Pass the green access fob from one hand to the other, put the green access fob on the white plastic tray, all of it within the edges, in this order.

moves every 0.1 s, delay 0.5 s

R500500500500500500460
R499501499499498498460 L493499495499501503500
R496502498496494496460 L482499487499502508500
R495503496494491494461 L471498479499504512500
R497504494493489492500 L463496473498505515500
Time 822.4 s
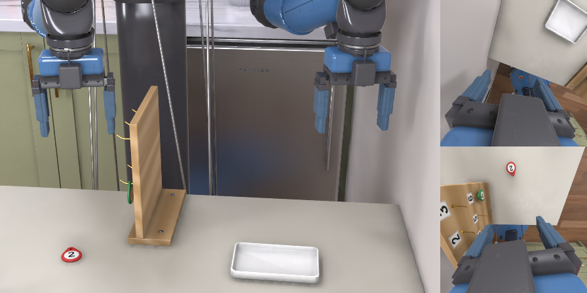C525 R444607496500600500401500488094e418573567 L555607500499600500401499488094e528571572

R499505494492488491500 L458493470499505517500
R501505493492488491500 L454490469500505518500
R502506493492487491500 L452488468500505518500
R502506494491487491500 L452488469500506518500
R503505494491487490500 L453487470500506519500
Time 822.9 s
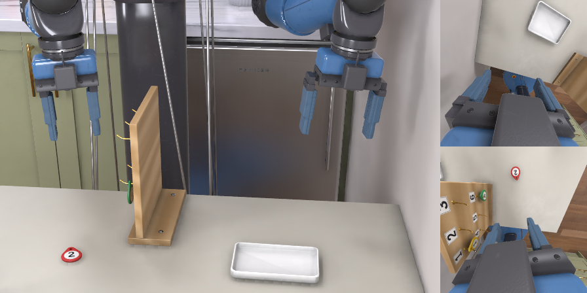C525 R443608494508600494403506478050e416574570 L546607493486599498401486493094e529570568

R504504493491487490500 L453485470500505519500
R504505494491487491500 L455485472500505518500
R504505495490487490500 L458486474500505517500
R504505494490487490500 L466488479500505516500
R505505495491487491500 L475491485501504514500
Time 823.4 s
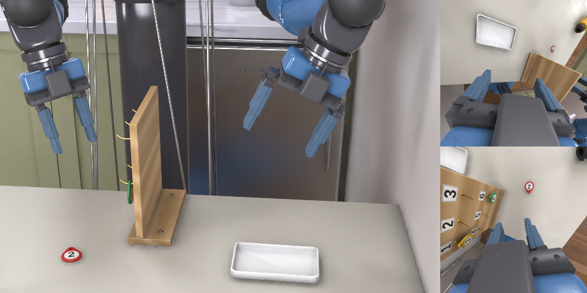C525 R444612490531594483415519450047e413575577 L518600474450587502413450504094e529562550

R505504495491487491500 L485494491500502509500
R505504495490487490500
R506504496490487490500 L499499500500500501500
R506503497490488491500
R506503497491488491500
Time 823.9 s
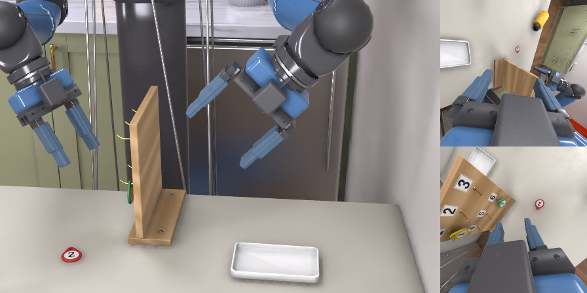C525 R446614487550583478433522429047e412575580 L499594462428569507431428510094e528553537

R506503497491487490500
R506503497490488490500
R506503497490488491500
R506503498491488492500
R506502498492489492500
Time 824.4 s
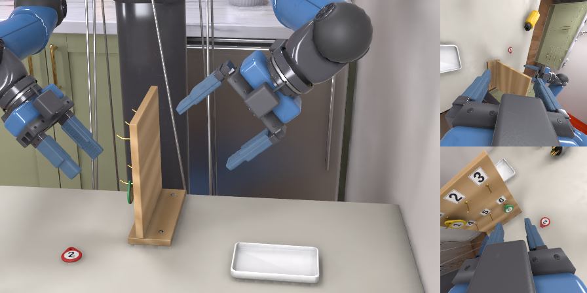C525 R449617485570568479456518412047e412575577 L496593460425565508436424511094e528550534

R507502499492490492500
R508501499493492493500
R506500499496495495500
hold
hold
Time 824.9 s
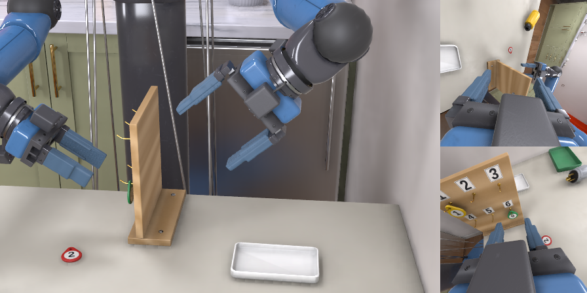C525 R453619483586549488483506402047e410574568 L497593460425565508436424511094e528550534

hold
R500503501 L500502500
R500510500e500509500 L500510500e500509500
R500517500e500518500 L500517500e500519500
R500520500e500522500 L500521500e500522500
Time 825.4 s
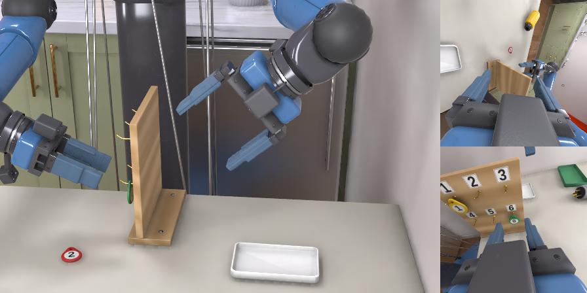C525 R456619483591542493492500400047e410573564 L497593460425565508436424511094e528550534

R500518500e500520500 L501518499e500520500
R500512500499500500500e500515500 L500512500e500515500
hold
hold
hold
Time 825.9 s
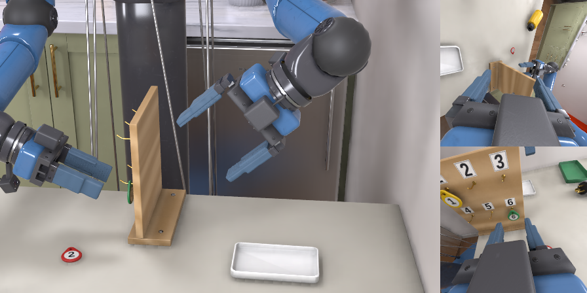C525 R456625483590542493492501400047e410577564 L496599460425565508436424511094e528554534

hold
hold
R513500499
R525499498501501500500
R524499498
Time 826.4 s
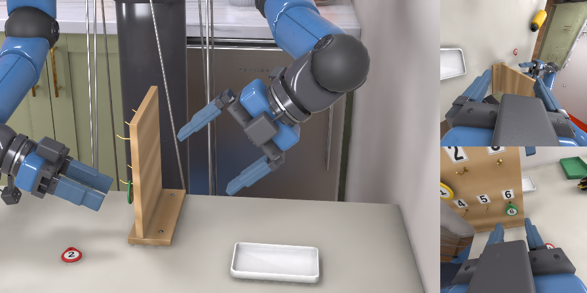C525 R456629483591542492492500400047e410583564 L497603460425565508436424511094e528560534

R517499499500501500500
R511499499
R506500499
hold
hold
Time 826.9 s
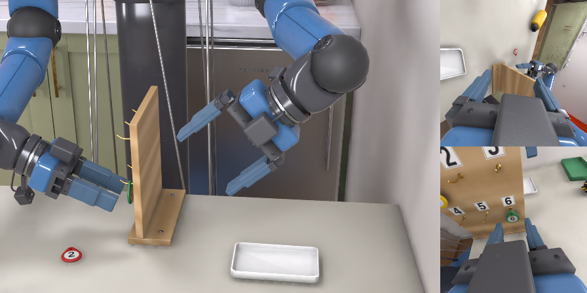C525 R464629482590542492491501400047e412583564 L496603460425565508436424511094e528560534

hold
R500499501500500500460
R500499501500500500460
R500500500500500500460
R500500500
R500500500500500500460
